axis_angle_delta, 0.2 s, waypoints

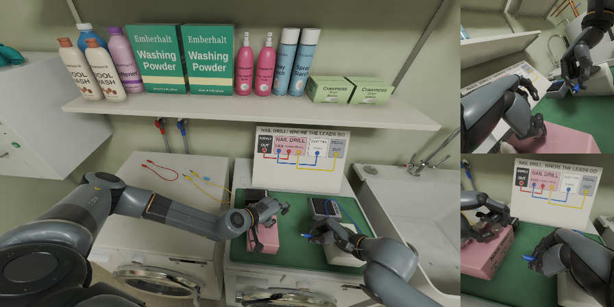R 459 -164 95, -10 48 -87, 99 9 -7, 0, tips 23 40 124, 25 63 123, 6 44 75, -13 41 67. L 490 -40 112, 32 -41 -85, -75 44 -50, 15, tips 18 -25 108, 26 -68 109, 6 -44 75, -13 -40 66. Base. Camera 130 26 703, 71 23 -66, 31 -95 0

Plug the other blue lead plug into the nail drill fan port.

right position: -0.6 1.9 -4.0; rotation: 0.46 0.48 -0.75 0.3; gripper: 0.0; thumb: 0.3 1.7 -0.7; index: -0.1 -1.3 -0.5; middle: 0.0 0.0 -0.2; ring: 0.0 0.0 -0.1
left position: -0.4 0.1 -1.4; gripper: 1.5; thumb: 0.0 0.0 0.0; index: 0.0 0.0 0.0; middle: 0.0 0.0 0.0; ring: 0.0 0.0 0.0
base: 0.0 0.0 0.0
